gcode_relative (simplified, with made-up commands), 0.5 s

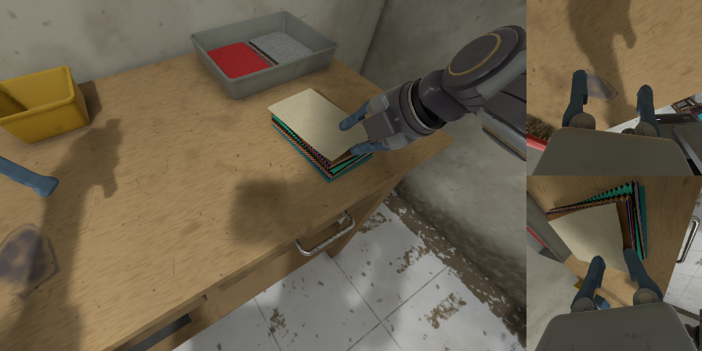R 498 -166 854, 43 34 -84, -74 -40 -54, 28. L 413 291 890, 14 -4 -99, -30 -96 0, 72. Base. Head -3 54. Camera 233 -4 1126, 58 -3 -81, -5 -100 0

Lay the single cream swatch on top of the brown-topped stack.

T1 G91 G1 X-50.4 Y-26.3 Z17.6 A6.2 B-11.1 C-0.8 S27.6
